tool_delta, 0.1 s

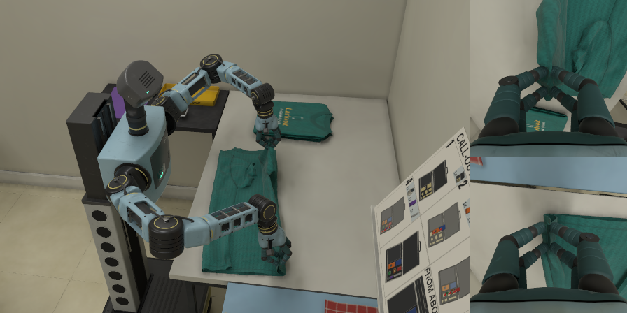R 108 1209 1033, 25 97 -4, -96 26 7, 2, tips 19 -10 129, 19 9 128, -19 8 129, -19 -8 129. L 105 1114 1520, 14 99 -3, -99 14 7, 0, tips 19 8 128, 19 -8 129, -19 -8 129, -19 8 128. Base. Camera 1270, -2 61 79, 100 3 0

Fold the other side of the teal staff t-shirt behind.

R500484503500500500498t500522487i500469479m500468478r500531479 L500447501506500500499t500479488i500531478m500531478r500469479
